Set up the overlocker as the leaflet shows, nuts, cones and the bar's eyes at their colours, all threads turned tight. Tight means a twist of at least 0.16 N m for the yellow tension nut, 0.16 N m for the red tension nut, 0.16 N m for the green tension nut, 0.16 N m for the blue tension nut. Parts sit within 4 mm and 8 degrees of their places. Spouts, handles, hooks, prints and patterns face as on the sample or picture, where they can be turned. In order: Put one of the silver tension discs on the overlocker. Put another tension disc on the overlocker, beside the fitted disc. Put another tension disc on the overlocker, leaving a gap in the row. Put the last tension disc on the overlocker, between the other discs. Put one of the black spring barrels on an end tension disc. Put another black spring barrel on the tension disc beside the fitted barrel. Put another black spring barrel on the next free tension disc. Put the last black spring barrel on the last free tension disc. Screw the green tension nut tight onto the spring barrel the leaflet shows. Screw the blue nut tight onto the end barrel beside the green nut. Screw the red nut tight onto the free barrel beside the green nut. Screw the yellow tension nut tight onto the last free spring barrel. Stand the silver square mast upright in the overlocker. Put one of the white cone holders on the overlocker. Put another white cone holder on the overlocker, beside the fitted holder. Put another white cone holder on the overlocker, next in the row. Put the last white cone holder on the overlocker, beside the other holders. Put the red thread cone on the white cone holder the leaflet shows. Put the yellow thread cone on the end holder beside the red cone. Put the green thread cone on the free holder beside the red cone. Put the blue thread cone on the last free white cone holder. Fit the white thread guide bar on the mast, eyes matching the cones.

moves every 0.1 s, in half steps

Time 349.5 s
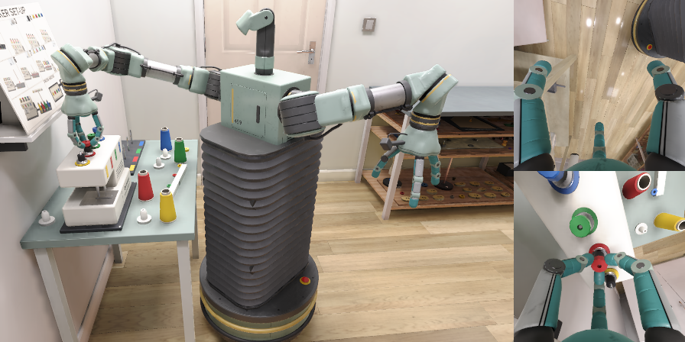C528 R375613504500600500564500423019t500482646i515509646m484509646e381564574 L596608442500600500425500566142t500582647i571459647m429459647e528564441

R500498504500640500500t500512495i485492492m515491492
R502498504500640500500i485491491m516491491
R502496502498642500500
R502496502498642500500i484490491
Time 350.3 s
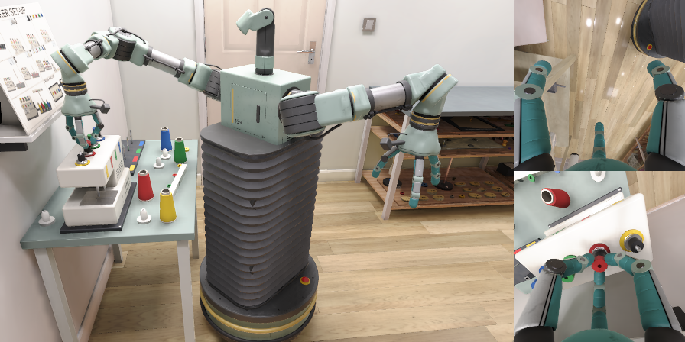C528 R375613504500600500421500438019t500483646i515509646m485509646e386552574 L596608442500600500425500566142t500582647i571459647m429459647e528564441

R500498504500640500500e502500494
R500498504500640500500e500506494
R500498504500642500500
R500498504500634500500
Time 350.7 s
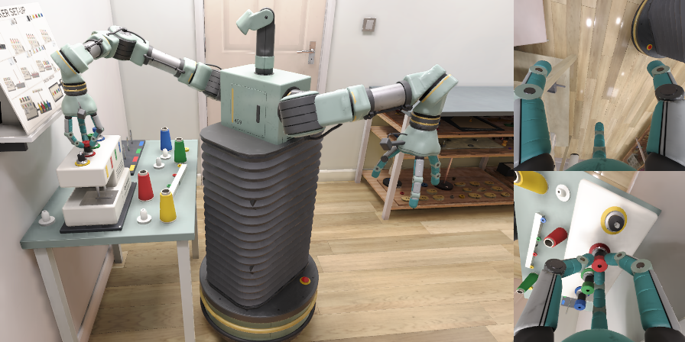C528 R375613504500600500401500513019t500483646i515508646m485509646e387551574 L596608442500600500425500566142t500582647i571459647m429459647e528564441

R500496504500598500500
Rt500512494i483492491m514491492
R500498504500520502500
Rt500510495i485494492m512492493
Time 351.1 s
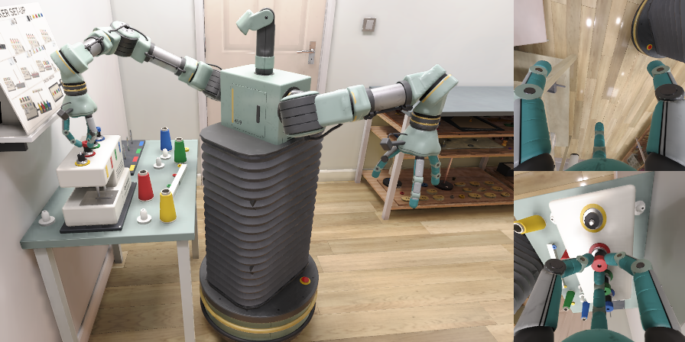C528 R375613504500600500415500553019t500483646i515509646m485508646e389548574 L596608442500600500425500566142t500582647i571459647m429459647e528564441

Rt500508496i488495494m510494495
Rt500509496i486494493m511493494
Rt500505498i493497497m506497497
R500498504500498500500t500501500i499500500m501500500
R500498504500474500500t500499500i501501500m499501500
